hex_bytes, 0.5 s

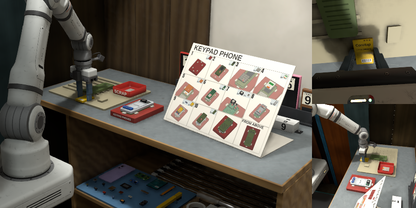R -282 643 1794, 0 100 -1, 76 0 -65, 43. Camera 665, 0 35 94, 100 -1 0

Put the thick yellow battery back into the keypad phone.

8248C1672800800800AEE
